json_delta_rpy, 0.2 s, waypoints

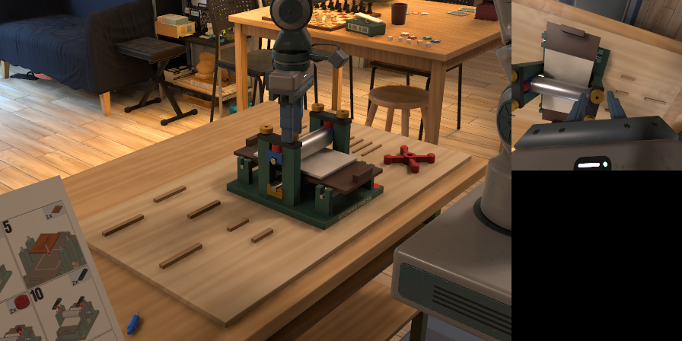R 473 77 176, -1 0 -100, -34 94 1, 38. Base. Camera -227 935 615, 61 -67 -42, -74 -67 -2

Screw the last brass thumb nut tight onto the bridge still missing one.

{"arm": {"position": {"x": -0.1, "y": 0.0, "z": 0.2}, "rotation": {"roll": 0.0, "pitch": -0.5, "yaw": 55.2}}, "base": {"forward": 0.3, "left": 0.0, "turn_left": 0.0}}
